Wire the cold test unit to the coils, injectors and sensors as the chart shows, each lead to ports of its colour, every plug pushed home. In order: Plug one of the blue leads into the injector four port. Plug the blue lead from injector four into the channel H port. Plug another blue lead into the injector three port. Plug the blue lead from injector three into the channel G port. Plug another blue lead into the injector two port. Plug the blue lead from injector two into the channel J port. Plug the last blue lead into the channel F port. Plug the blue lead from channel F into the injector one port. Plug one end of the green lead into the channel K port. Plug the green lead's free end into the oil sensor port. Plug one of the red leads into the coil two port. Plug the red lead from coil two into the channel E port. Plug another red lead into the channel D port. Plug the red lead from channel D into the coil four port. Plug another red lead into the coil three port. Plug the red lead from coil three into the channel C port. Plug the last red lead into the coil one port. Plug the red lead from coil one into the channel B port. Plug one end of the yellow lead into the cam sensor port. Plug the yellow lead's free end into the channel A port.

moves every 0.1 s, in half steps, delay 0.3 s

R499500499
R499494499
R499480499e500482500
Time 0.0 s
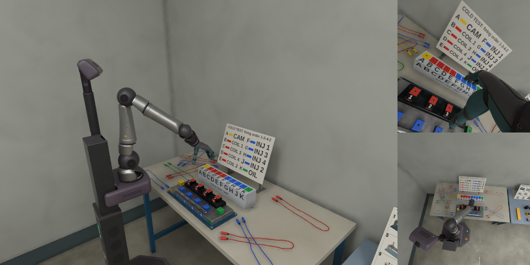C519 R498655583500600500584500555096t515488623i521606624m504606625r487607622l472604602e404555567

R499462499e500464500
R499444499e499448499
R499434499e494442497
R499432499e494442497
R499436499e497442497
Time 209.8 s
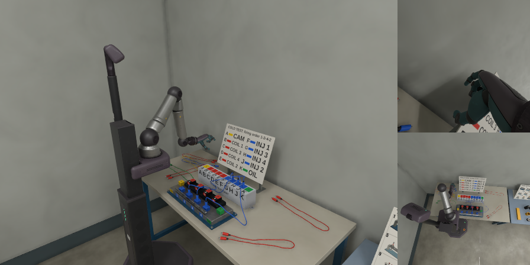C519 R516673687573567511558430541045t514505622i515589623m506543574r490540566l478539559e457571659

R496530507533546505500
R496530507533548505500
R496530507533548505500
R498530509533546505500
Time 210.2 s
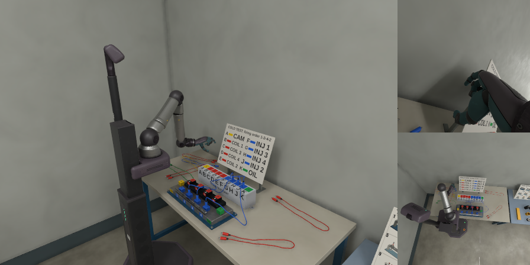C519 R516679688573568505568427512045t514505622i515589623m506543574r490540566l478539559e459577663

R498530509533546505500
R498532509533546505500
R496530507533546505500
R496530507533546505500
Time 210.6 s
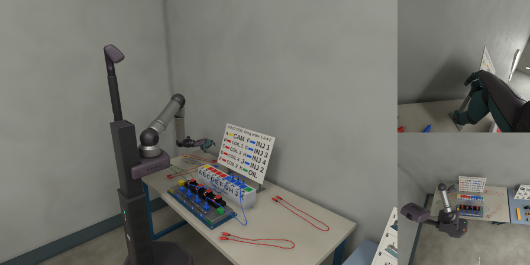C519 R516684690571570499569430481045t514505622i515589623m506543574r490540566l478539559e461584666

R497530506533546505500
R499532507533546505500
R499532507533546505500
R499532507531546504500
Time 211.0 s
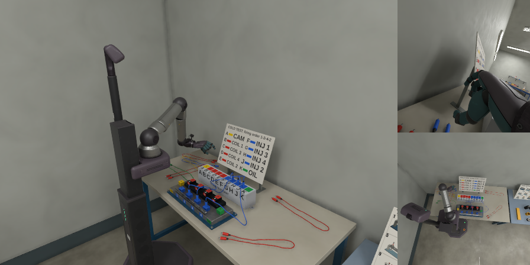C519 R515689691568573494562438452045t514505622i515589623m506543574r490540566l478539559e464590668

R499530507531546504500
R499532507531546504500
R499532507532544507500
R500532506532544507500
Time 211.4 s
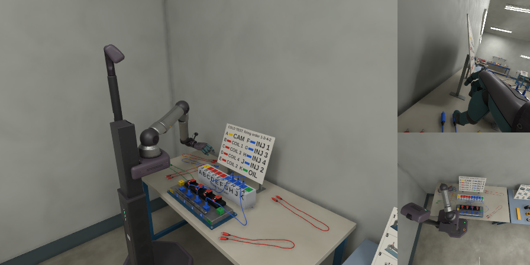C519 R515694692565576490547450427045t514505622i515589623m506543574r490540566l478539559e467597669

R500532506532544507500
R500532506530544505500
R500532506530544505500
R499532507530544505500
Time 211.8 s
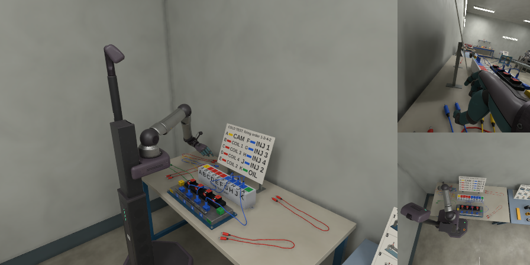C519 R515699694560579488531463412045t514505622i515589623m506543574r490540566l478539559e470601669

R499532507530544505500
R500532506530542505500
R502532504529540504500
R506532503527538503500
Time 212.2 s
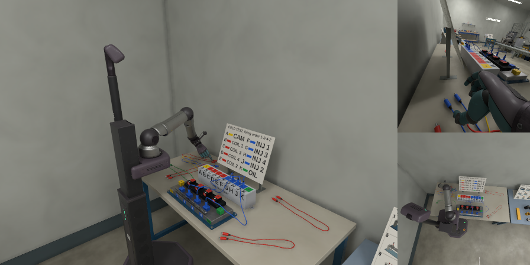C519 R514705695554583487505481402045t514505622i515589623m506543574r490540566l478539559e475608667

R510532501521530503500
R514530499517522502500
R514526496510514501500
R512518495
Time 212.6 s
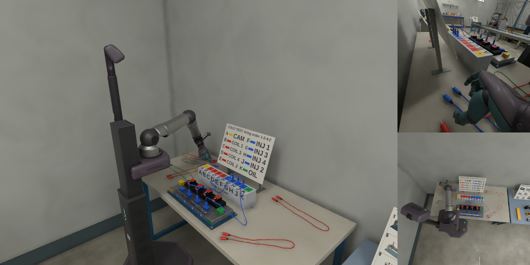C519 R515711696550586489485496401045t514505622i515589623m506543574r490540566l478539559e478612665

R508510497
hold
hold
R500500497
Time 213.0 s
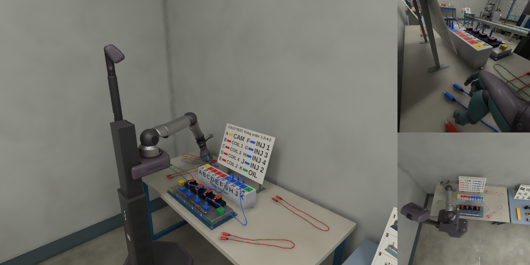C519 R517715696549586489478500402045t514505622i515589623m506543574r490540566l478539559e479615664

hold
hold
hold
R500498497
R501498496
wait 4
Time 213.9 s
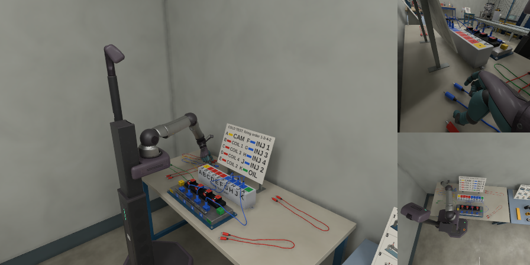C519 R517715696549586489479500402045t514505622i515589623m506543574r490540566l478539559e480616664

R507498498507500498500
R516498501514500496500
R530498505527500494500
R542500508534500492500
R543506509535500494500
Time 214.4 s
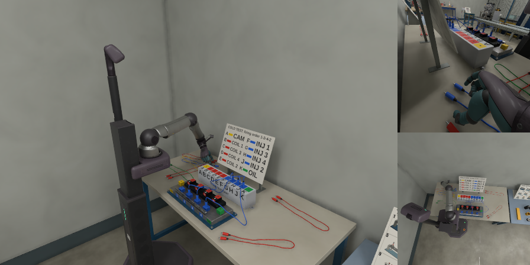C519 R518715696550586490479501402045t514505622i515589623m506543574r490540566l478539559e480615663

R537514506529500494500
R526518501520500496500
R515518495
R505514483
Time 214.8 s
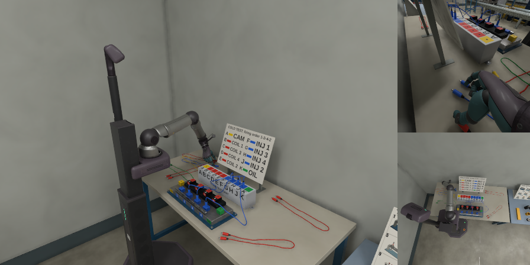C519 R524716698553585505479518404045t514505622i515589623m506543574r490540566l478539559e484611658

R497508473
R494502465
R492498461
R492498464
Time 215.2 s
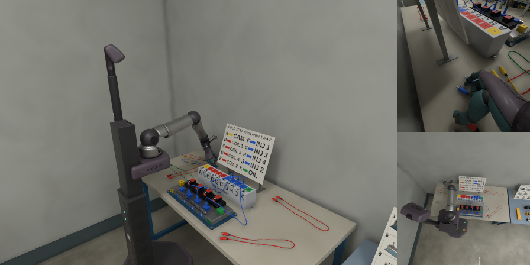C519 R527718698554584510479525405045t514505622i515589623m506543574r490540566l478539559e485611657

R494500473t501502498i500496494
R498498487t502508491i501488485
R500496500t502512485i502489486
R502498510t501510488i501490492
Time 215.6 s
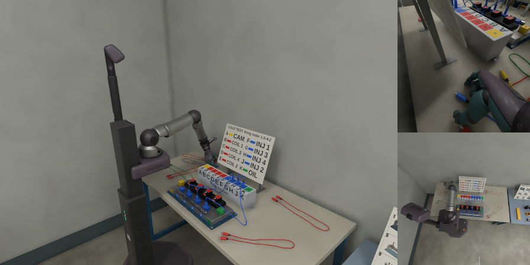C519 R526719692554584510479525405045t514506622i515588622m506543574r490540566l478539559e487608654

R502500513t501509493i501491498
R500502508499500501500t501507498i501495500
R500502506496500502500t500503499i500495500
R501506501490500502500t500501500i500497500
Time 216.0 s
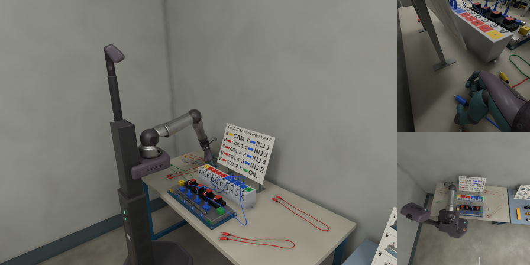C519 R526719692554584510479525405025t516518607i516573608m506543574r490540566l478539559e487609654

R501508501486500504500
R504512501483500504500t500503500i500499500
R506514503480500504500t500502500
R506516500479500505500t500503499i500496499r500500499l501500500
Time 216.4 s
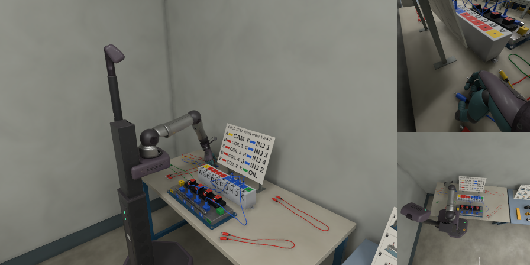C519 R526719694553584508479523405017t517523606i517568608m506543574r490540566l478539559e486610655

R506516500478500504500t501502500i500499500r499500500l501500501
R504518498480500504500t501503499i501497499r500500499l501500500
R504520498482500502500t501501500i500501500r500500501
R503518497487500502500r501500500
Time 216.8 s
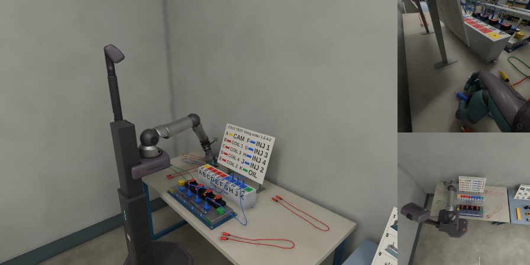C519 R527722694551586498478510403013t517526606i517565607m506543574r490540566l479539559e484619660

R501514499t500499501
R500508497
Rr499500500
hold
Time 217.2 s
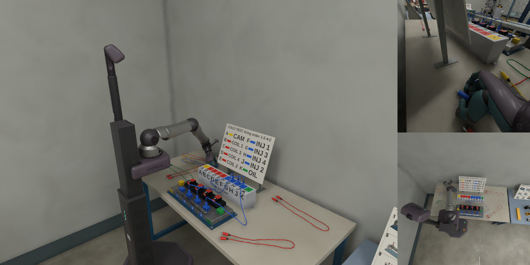C519 R527725694549587490478501402012t518528606i518566607m506543574r491540566l479539559e481627663

Rt499505500i500496500
hold
Ri500496500
Rt500502500i501496500
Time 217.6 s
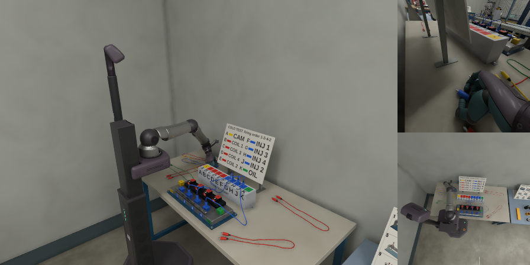C519 R527726694549586489478500402012t518527606i518566607m506543574r490540566l479539559e481628663

Ri501496500
Rt499498500i500496500
Rt499497500i500496500
Rt500503499i500497499r500500499
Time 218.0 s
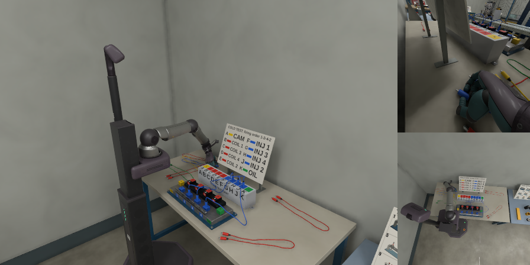C519 R527726694549586489478500402005t518532606i518561607m506543574r490540566l479539559e481628663

Rt501511496i502492496m500501498r500500497l500500498
Rt502518492i503487492m501500497
R500498497t502519491i503484490m501500497r500500497l500500497
R500492497m500500497r500500497
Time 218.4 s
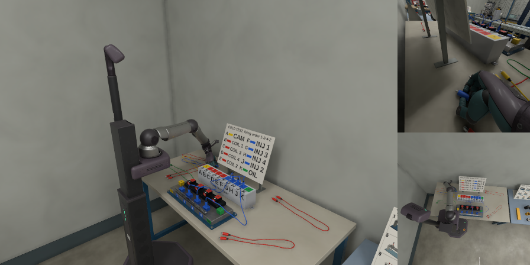C519 R527726693549586489478500402005t518531606i518558607m506543574r490540566l479539559e481628663

R500484497i504483490m500500497r500500497l501501498
R500472497t502515492i503484490m500500497r500500497l501501498
R500460497t502511495i503488493m500500497r500501497l500501498
R500450497t501507497i501492496m500500497l500500498
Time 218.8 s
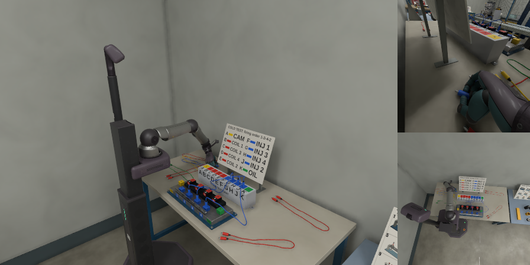C519 R527726694549587489478500402000t517535605i519558608m506544569r490540562l479540556e481627663

R500450497m500500497r500501497l500500498
R500458497t502507496i497492495m500500497l500501498
R500472497m500501498r500501498
hold
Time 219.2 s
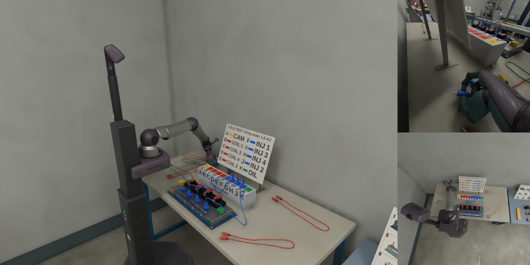C519 R527720694549587489478500402001t517535606i521558608m507544565r490540559l478541553e482621662

hold
Rm500501500r500502499
hold
hold
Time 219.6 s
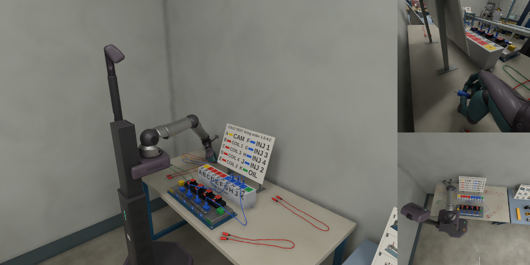C519 R527715694549587489478500402001t517535605i519558608m507544563r490541556l478542551e482618662

R497496497500498500500
R496494499
R494492500500496500500
R495490503497494500500
R492486506497490500500
